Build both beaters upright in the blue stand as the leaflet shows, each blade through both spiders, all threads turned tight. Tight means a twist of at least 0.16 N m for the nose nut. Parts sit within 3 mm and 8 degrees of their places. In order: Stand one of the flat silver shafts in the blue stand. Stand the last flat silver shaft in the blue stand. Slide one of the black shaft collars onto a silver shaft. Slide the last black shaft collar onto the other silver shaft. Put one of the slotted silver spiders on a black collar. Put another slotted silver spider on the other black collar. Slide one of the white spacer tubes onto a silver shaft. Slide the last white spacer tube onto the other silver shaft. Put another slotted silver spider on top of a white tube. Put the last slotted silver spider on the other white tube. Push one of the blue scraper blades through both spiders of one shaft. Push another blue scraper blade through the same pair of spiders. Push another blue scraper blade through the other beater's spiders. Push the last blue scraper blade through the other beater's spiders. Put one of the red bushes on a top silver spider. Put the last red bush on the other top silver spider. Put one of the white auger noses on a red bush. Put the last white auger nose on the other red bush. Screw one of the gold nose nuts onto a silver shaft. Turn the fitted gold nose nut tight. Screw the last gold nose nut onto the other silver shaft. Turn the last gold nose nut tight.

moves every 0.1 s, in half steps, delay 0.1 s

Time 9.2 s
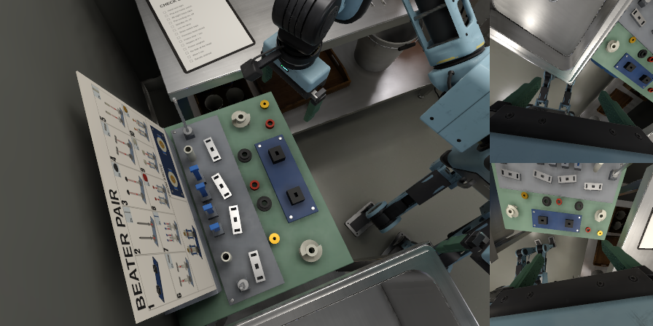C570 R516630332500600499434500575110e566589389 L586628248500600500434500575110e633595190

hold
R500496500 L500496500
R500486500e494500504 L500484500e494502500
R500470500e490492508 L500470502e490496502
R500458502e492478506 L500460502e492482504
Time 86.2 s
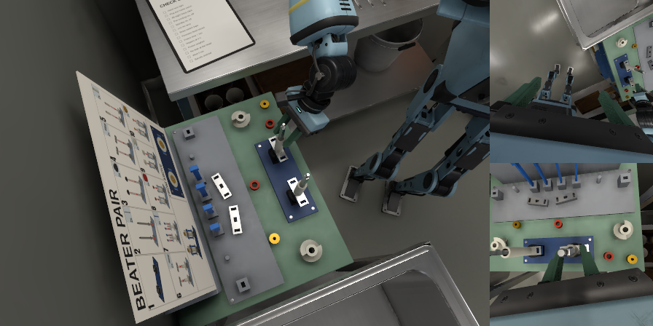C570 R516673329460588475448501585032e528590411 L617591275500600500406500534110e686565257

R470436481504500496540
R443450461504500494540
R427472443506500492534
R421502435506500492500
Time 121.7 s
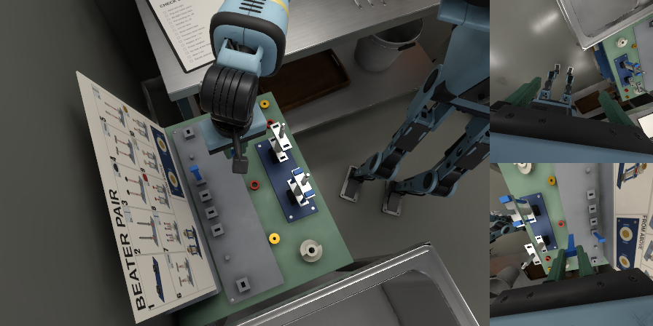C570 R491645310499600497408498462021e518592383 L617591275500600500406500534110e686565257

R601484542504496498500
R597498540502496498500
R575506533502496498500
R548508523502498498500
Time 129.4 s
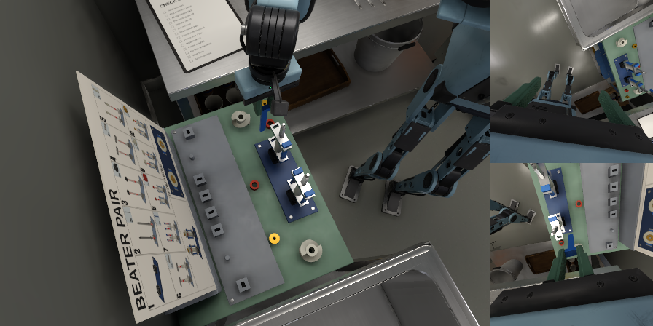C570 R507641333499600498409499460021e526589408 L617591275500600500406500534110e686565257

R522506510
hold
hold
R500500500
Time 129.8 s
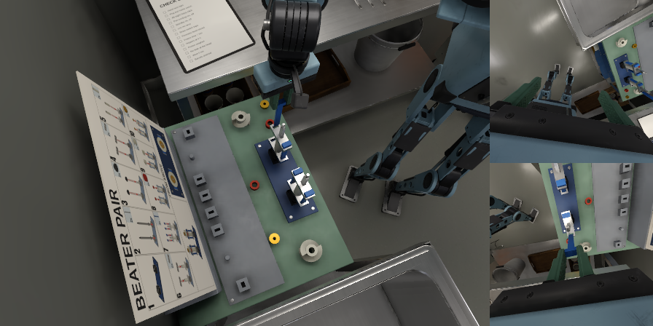C570 R513642335500600498409499459021e528588412 L617591275500600500406500534110e686565257

hold
R500506502
R498516502500498500500
R498530500
R500542500
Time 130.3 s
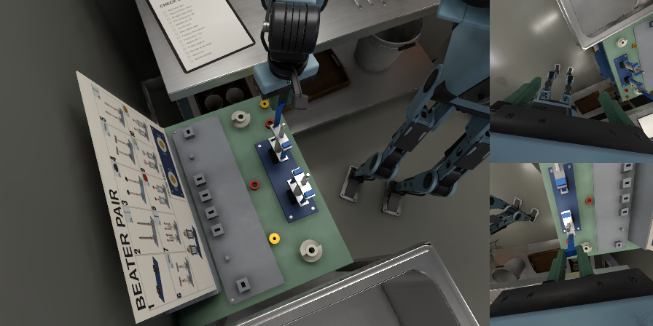C570 R513644336500600499409500459021e528588412 L617591275500600500406500534110e686565257

R500562500
R500576500
R500572500
R500560500
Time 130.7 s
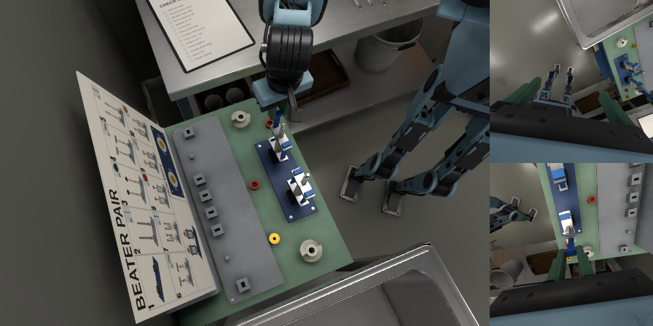C570 R513656336500600499409500458021e527588411 L617591275500600500406500534110e686565257

R500542500e496510492
R502530500
R500522500
R500518502500500502500
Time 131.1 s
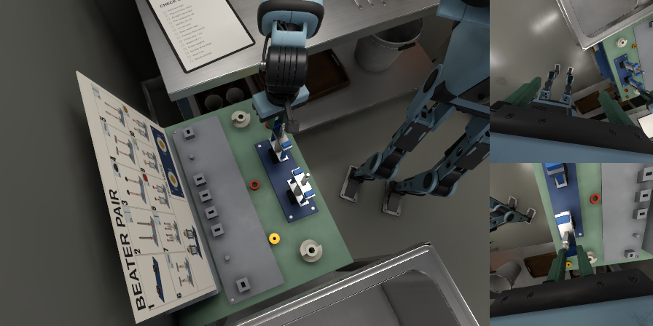C570 R513667335500600498409499458021e526590409 L617591275500600500406500534110e686565257

R500510500
hold
hold
hold
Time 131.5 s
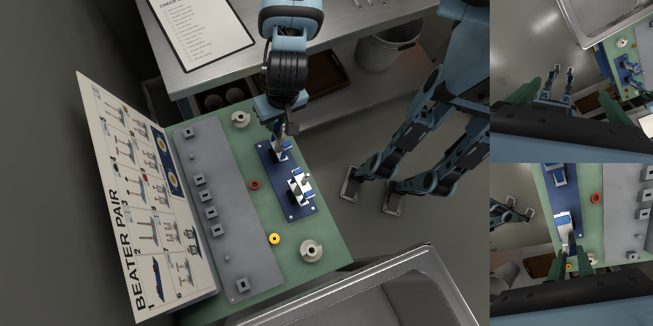C570 R513669335499600498409498458021e526590408 L617591275500600500406500534110e686565257

hold
R500502500500500500510
hold
hold
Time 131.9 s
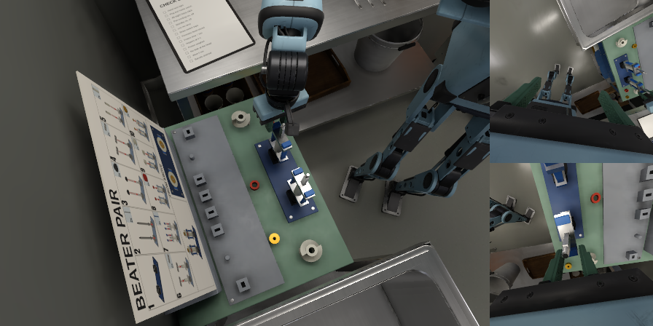C570 R513669336499600498409499458031e526590408 L617591275500600500406500534110e686565257

hold
R500492500
R500476500
R500462506
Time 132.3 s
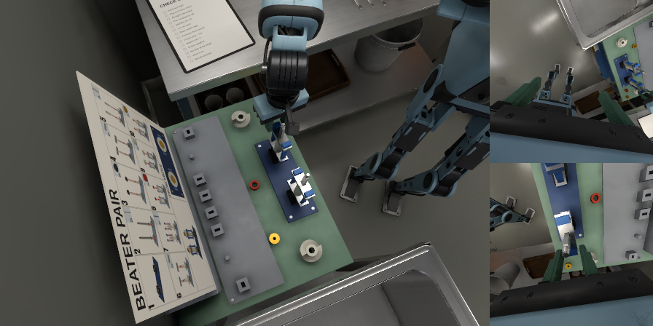C570 R513668335499600498409498458031e526590408 L617591275500600500406500534110e686565257

R500450514
R501454532500502498510
R499470554
R497498568502504500500e535490555
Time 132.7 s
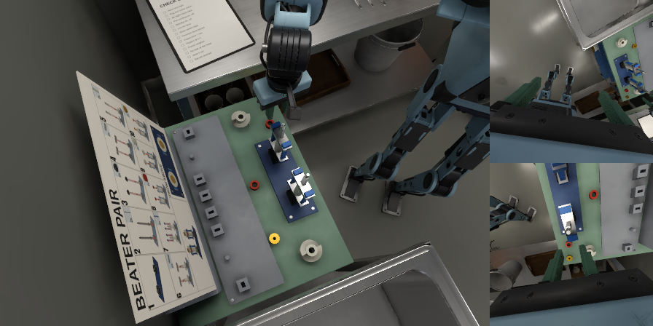C570 R513659341500600498409499459038e529588414 L617591275500600500406500534110e686565257

R497530574502504500500e535494549
R497560564e525494534
R497584548500504500500e510498514
R496598526500504500500
